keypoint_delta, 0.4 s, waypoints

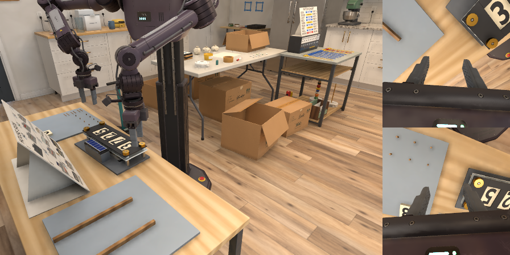R -506 457 1192, 0 100 -1, 92 0 -40, 60. L -198 454 806, 0 100 0, 9 0 100, 60. Base. Camera 618, -1 46 89, 100 1 0

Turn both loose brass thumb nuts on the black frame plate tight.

R491506507497501501505501497 L508507492500500499500500499 B500500500
